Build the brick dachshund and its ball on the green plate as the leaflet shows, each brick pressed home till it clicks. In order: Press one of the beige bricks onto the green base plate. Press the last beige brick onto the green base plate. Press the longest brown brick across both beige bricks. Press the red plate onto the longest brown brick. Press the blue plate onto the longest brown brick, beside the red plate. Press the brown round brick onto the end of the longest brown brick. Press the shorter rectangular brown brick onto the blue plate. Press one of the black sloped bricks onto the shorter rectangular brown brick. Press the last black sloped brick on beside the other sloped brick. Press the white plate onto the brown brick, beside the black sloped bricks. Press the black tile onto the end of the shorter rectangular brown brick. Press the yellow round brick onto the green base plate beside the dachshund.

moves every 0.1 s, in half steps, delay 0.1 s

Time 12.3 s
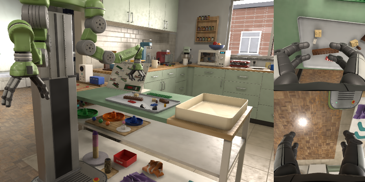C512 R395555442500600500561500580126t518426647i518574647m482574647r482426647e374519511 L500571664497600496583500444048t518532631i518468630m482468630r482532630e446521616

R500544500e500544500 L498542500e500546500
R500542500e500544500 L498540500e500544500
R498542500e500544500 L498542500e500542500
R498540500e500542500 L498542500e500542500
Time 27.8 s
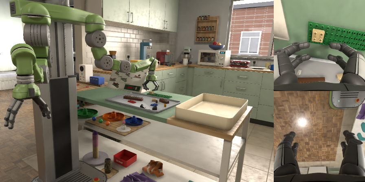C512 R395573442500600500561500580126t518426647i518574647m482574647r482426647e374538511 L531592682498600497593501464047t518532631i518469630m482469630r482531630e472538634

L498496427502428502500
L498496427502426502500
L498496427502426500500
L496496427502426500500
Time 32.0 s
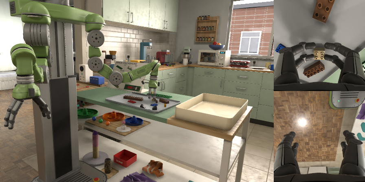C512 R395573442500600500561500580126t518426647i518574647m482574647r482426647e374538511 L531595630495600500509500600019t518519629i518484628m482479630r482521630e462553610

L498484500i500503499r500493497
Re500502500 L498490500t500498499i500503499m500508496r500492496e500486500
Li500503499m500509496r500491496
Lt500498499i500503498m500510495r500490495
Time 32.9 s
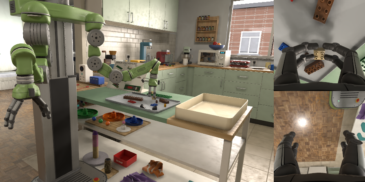C512 R395573442500600500561500580126t518426647i518574647m482574647r482426647e374538511 L531593630495600500509500600007t518514627i518491625m482479630r482521630e462551610

L507492517500506500500i500498501m500510495r500490495
L520492541500514500500t500502501i500497501m500509496r500491496
L536494566500522500500t500502501i500497501m500508496r500492496
L545494583500526500500r500492497
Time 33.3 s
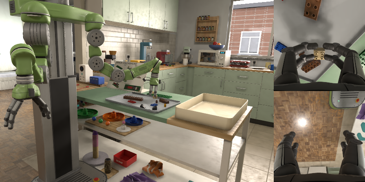C512 R395573442500600500561500580126t518426647i518574647m482574647r482426647e374538511 L535591638494600501519501598012t518516628i518488627m482479630r482521630e468548614

L547494591500530500500
L547494593500532498500r500492496
L547494593502530498500t500499500i500501500m500509496r500491496
L546494589502530498500
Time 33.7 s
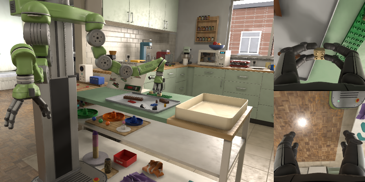C512 R395573442500600500561500580126t518426647i518574647m482574647r482426647e374538511 L546591658494600501540502592014t518517628i518487627m482479630r482521630e481540625

L543494583502528498500i500502499m500510495r500490495
L536494570502524498500
L529496555502518498500
L520502539502512498500i500500501m500509496r500491496
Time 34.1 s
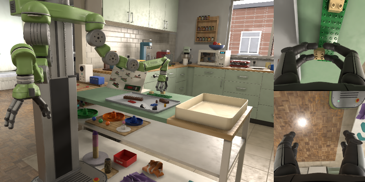C512 R395573442500600500561500580126t518426647i518574647m482574647r482426647e374538511 L555590673494600502556502583011t518516628i518489626m482479630r482521630e491529635

L511510524502508498500i500499501
L504516509
L500514502502502498500
L498508498t500501500m500508496
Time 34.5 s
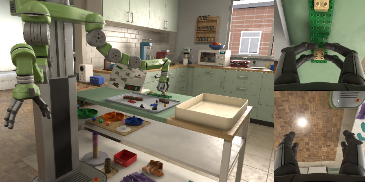C512 R395573442500600500561500580126t518426647i518574647m482574647r482426647e374538511 L556593677495600502559501581012t518516628i518488627m482479630r482521630e492526637

hold
Li500499500r500492496
hold
Lr500491496
Lt500499500i500501500m500509496
hold
Li500501499r500490495
hold
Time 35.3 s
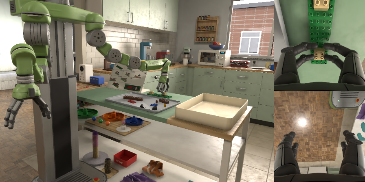C512 R395573442500600500561500580126t518426647i518574647m482574647r482426647e374538511 L556594676495600503559501581011t518516628i518488627m482479630r482521630e492527637

Lr500491496
L498502500
L498506500502500500500i500499501
L496506501
L498506500
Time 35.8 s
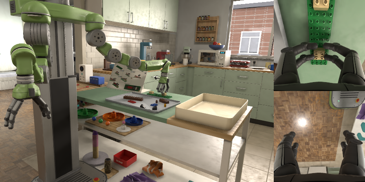C512 R395573442500600500561500580126t518426647i518574647m482574647r482426647e374538511 L556595677495600503559500580012t518516628i518488627m482479630r482521630e492527637

L498506500
L498508498t500501500
L496514499m500508496
L496518499
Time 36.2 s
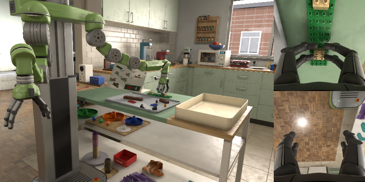C512 R395573442500600500561500580126t518426647i518574647m482574647r482426647e374538511 L557596677496600504559500581013t518516628i518488627m482479630r482521630e492527637

L496520501t500500499i500500499m500509496
L496522499t500498499i500502499m500511496r500490496
hold
L495520497500500502500r500490497
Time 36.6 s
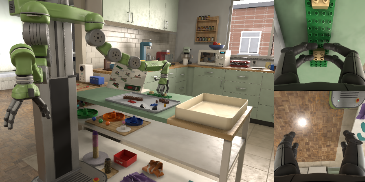C512 R394573442500600500561500580126t518426647i518574647m482574647r482426647e374538511 L557597677497600504559499580011t518515627i518489626m482478628r482520628e493527637

hold
hold
L495510497
L495502497t500503501i500496501m500508499r500493499
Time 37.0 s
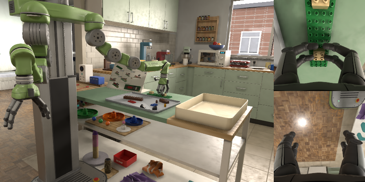C512 R395573442500600500561500580126t518426647i518574647m482574647r482426647e374538511 L557597677497600504559499580009t518515627i518490626m482478628r482521628e492528637

L498502498t500509503i500489503m500500501r500501501
L498502498t500513504i500483504m500494502r500507501
Lt500511503m500492502r500508502
Lm500492502r500509502
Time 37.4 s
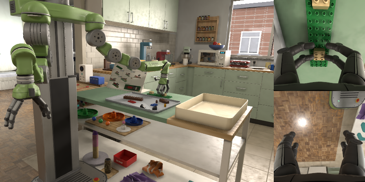C512 R395573442500600500561500580126t518426647i518574647m482574647r482426647e374538511 L557598677496600504559500580035t518526631i518476630m482475630r482525630e492528637

Li500496501m500496501r500504501
Lm500499500r500501500
L496496499
Lt500500499
L498490500t500503499i500496500m500497500r500503500
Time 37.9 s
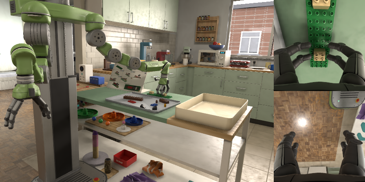C512 R395573442500600500561500580126t518426647i518574647m482574647r482426647e374538511 L556598677496600504559500580041t518529631i518472631m482471631r482529631e492528637

L498474500
L491464496
L482466489r500501500
L463474479500496500500
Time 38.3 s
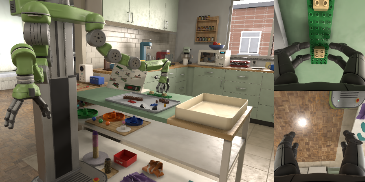C512 R395573442500600500561500580126t518426647i518574647m482574647r482426647e374538511 L556593676496600504559499580047t518531630i518469631m482469631r482532631e490529636

L440486465498494498500
L421498451498492498500
L409500445498492500500
L403500442498492500500
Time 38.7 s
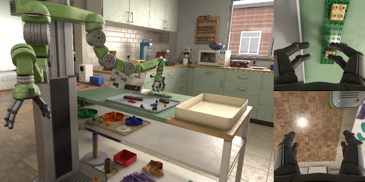C512 R395573442500600500561500580126t518426647i518574647m482574647r482426647e374538511 L542590668498600503555499583048t518532630i518468631m482468631r482532631e475542627

L403502442498490500500
L403502442496490501500
L403502442496492501500
L403502442496492501500
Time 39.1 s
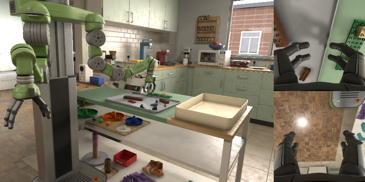C512 R395573442500600500561500580126t518426647i518574647m482574647r482426647e374538511 L522590655499600502550499587048t518532630i518468631m482468631r482532631e456550616

L405502442496492501500
L412502446498492500500
L424504454498492500500
L440506463496494501500
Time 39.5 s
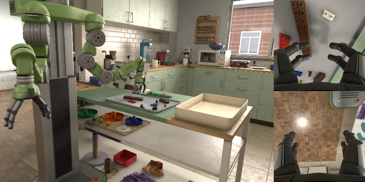C512 R395573442500600500561500580126t518426647i518574647m482574647r482426647e374538511 L504590645500600501545499589048t518532630i518468631m482468631r482532631e441552608

L456508474496496503500
L475512487498498502500
L489518494
L496516499
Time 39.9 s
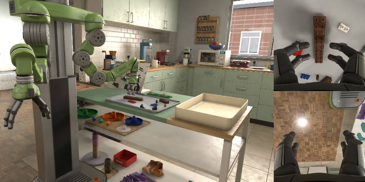C512 R395573442500600500561500580126t518426647i518574647m482574647r482426647e374538511 L495592638500600500542500591048t518532630i518468631m482468631r482532631e431554602

hold
hold
hold
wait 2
L500502502
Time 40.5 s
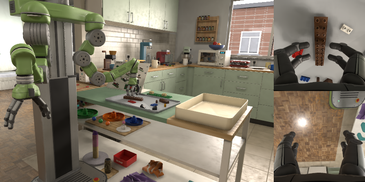C512 R395573442500600500561500580126t518426647i518574647m482574647r482426647e374538511 L494593638500600500542500591048t518532630i518468631m482468631r482532631e431554602

hold
hold
L498500500
hold
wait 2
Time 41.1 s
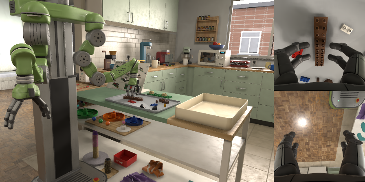C512 R395573442500600500561500580126t518426647i518574647m482574647r482426647e374538511 L494594638500600500542500591048t518532630i518468631m482468631r482532631e431555602

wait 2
L500514502t500495500i500506500m500506500r500494500
L502526502t500490500i500511500m500511500r500489500e498508498
L502522502500498500500t500488500i500512500m500512500r500488500e496504499
Lt500497500i500502499m500502499r500498499e496500499
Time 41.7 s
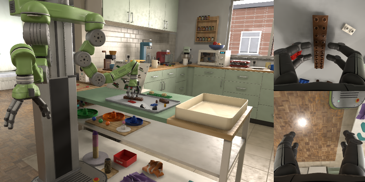C512 R395573442500600500561500580126t518426647i518574647m482574647r482426647e374538511 L495598639500600500541500591031t518523630i518477631m482477631r482523631e431556602

L498502500t500499499i500503498m500503498r500497498
Lt500500499i500503498m500503498r500497498
Lt500498499i500505498m500505498r500495498
Lt500498499i500504499
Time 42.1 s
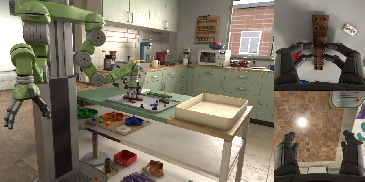C512 R395573442500600500561500580126t518426647i518574647m482574647r482426647e374538511 L495598639500600500541500591027t518522630i518479629m482479629r482521629e431556602

Lt500498499m500504499r500496499
hold
Lt500498500
Li500504499m500505499r500495499
L498496502t500497499i500505498m500506498r500494498
L498492502t500496499i500506498m500507498r500493498
L500486500t500496498i500507497m500507497r500492497
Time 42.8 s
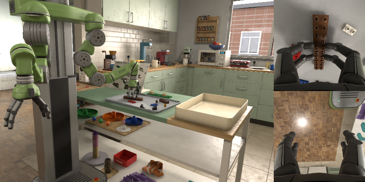C512 R395573442500600500561500580126t518426647i518574647m482574647r482426647e374538511 L495597639500600500541500591026t518521630i518480629m482479630r482521630e431555602

L500480500t500495498i500508497m500508496r500491496
L498480500m500509496
L498484502t500494497i500510496m500510495r500490495
Lm500511495r500489494
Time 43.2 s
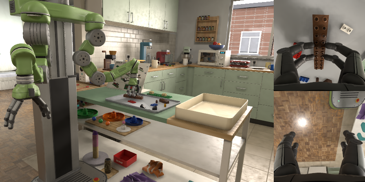C512 R395573442500600500561500580126t518426647i518574647m482574647r482426647e374538511 L495593639500600500541500591026t518521630i518480630m482479630r482521630e431553602

L500496500t500493497i500511495r500488494
Lt500492496i500512494m500512494r500487493
Li500513494m500513494r500486493
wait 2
L505496505
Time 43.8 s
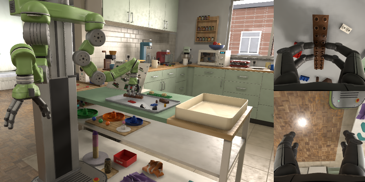C512 R395573442500600500561500580126t518426647i518574647m482574647r482426647e374538511 L495593639500600500541500591026t518521630i518480630m482479630r482521630e431553602

L516490511500502500500
L542488526500506498500
L567490542500508498500
L582490553500508500500
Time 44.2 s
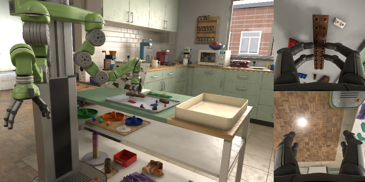C512 R395573442500600500561500580126t518426647i518574647m482574647r482426647e374538511 L504591644500600499544500590026t518521630i518480630m482479630r482521630e440552608

L586490562500508500500e584474551
L584488571502508498500e582472555
L580488576502510498500e581472557
L577486578502510498500
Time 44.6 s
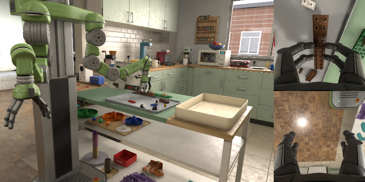C512 R395573442500600500561500580126t518426647i518574647m482574647r482426647e374538511 L522589658499600499550501586026t518521630i518480630m482479630r482521630e459546620

L577486578502510498500
L575488577501508496500
L570488574501508496500
L560488564502508498500
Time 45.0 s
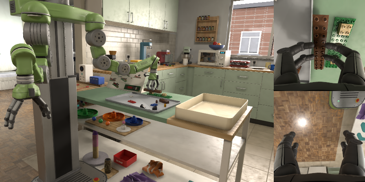C512 R395573442500600500561500580126t518426647i518574647m482574647r482426647e374538511 L539587675499600499556501583026t518521630i518480630m482479630r482521630e476536633

L549490551502506498500
L534498536
L519508523503502495500
L508514511
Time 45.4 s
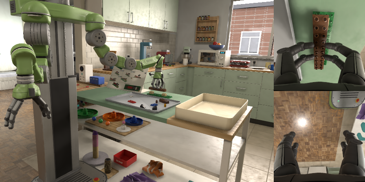C512 R395573442500600500561500580126t518426647i518574647m482574647r482426647e374538511 L547587683500600499559501581026t518521630i518480630m482479630r482521630e484530639

L501516504
hold
hold
L498498500
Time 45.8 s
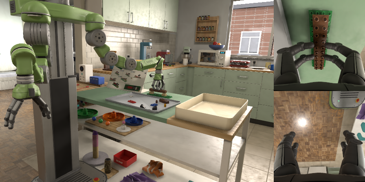C512 R395573442500600500561500580126t518426647i518574647m482574647r482426647e374538511 L548590684501600500559500581026t518521630i518480630m482479630r482521630e484530640

hold
L498498498
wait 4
L498500500
L498502500500502502500
L498504498
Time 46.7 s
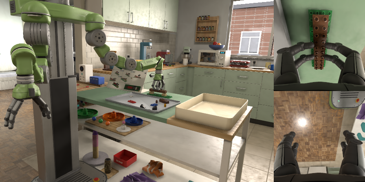C512 R395573442500600500561500580126t518426647i518574647m482574647r482426647e374538511 L548590684501600500559500581026t518521630i518480630m482479630r482521630e484531639

L498506498
L498508498
L496510499
L496518499
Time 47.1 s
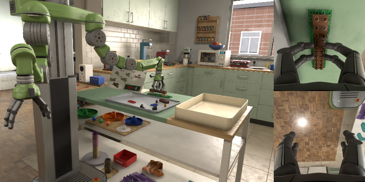C512 R395573442500600500561500580126t518426647i518574647m482574647r482426647e374538511 L548591684500600500560500580026t518521630i518480629m482479630r482521630e484530640

L496526499
L496534499
L496540499
L496536501
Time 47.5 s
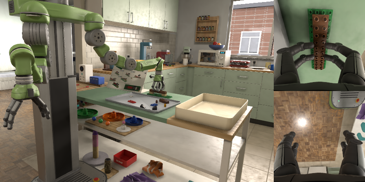C512 R394574442500600500561500580126t518426647i518574647m482574647r482426647e374538511 L548593684501600501560498580026t518521629i518479629m482479629r482521629e485531640

L496534499
hold
hold
L496518499t500496499i500507498m500507498r500493498
L496506499t500500501i500501500m500501500r500499500
